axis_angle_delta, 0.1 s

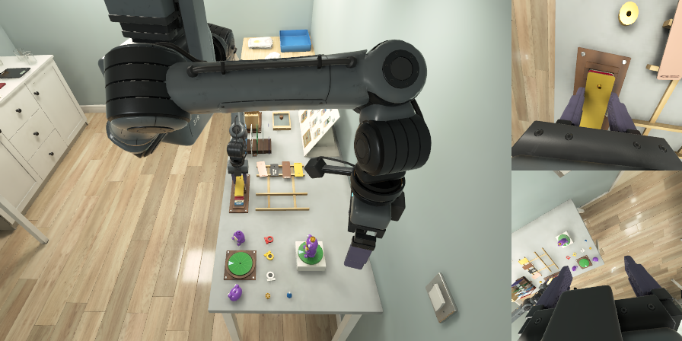R 541 -374 659, 0 0 -100, 0 -100 0, 94. L 76 212 43, 0 0 -100, 97 26 0, 41. Base. Camera 468 -675 1109, -23 66 -72, 96 28 -5

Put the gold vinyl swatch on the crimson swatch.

right position: 0.0 0.0 0.0
left position: 0.0 0.0 -0.8; rotation: -0.78 0.03 -0.63 0.1; gripper: 3.7
base: 0.0 0.0 0.0
